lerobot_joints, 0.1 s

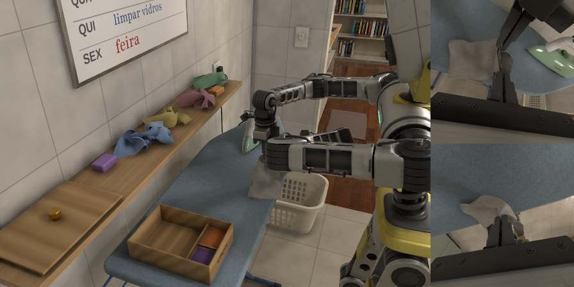R joints 73 32 -76 98 -99 99 73, 427 -115 990, -10 0 -100, -14 -99 1, 2. L joints 79 -8 -109 113 -156 97 -49, 349 -124 983, 75 -21 -62, -5 -96 27, 2. Torso joints 485. Base. Camera 236 941 1653, 30 -81 -50, -94 -33 -2
{"right_j1.pos": 73.1, "right_j2.pos": 31.9, "right_j3.pos": -75.6, "right_j4.pos": 98.3, "right_j5.pos": -98.5, "right_j6.pos": 99.5, "right_j7.pos": 72.5, "right_grip.pos": 2, "left_j1.pos": 78.9, "left_j2.pos": -8.0, "left_j3.pos": -109.1, "left_j4.pos": 112.9, "left_j5.pos": -155.5, "left_j6.pos": 97.2, "left_j7.pos": -49.1, "left_grip.pos": 2, "t1.pos": 484.8, "forward.pos": 0.0, "left.pos": 0.0, "turn_left.pos": 0.0}

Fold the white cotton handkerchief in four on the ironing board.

{"right_j1.pos": 73.1, "right_j2.pos": 32.1, "right_j3.pos": -75.5, "right_j4.pos": 98.3, "right_j5.pos": -98.7, "right_j6.pos": 99.2, "right_j7.pos": 72.6, "right_grip.pos": 3, "left_j1.pos": 78.8, "left_j2.pos": -8.1, "left_j3.pos": -108.9, "left_j4.pos": 113.1, "left_j5.pos": -155.3, "left_j6.pos": 97.2, "left_j7.pos": -48.9, "left_grip.pos": 3, "t1.pos": 484.8, "forward.pos": 0.0, "left.pos": 0.0, "turn_left.pos": 0.0}
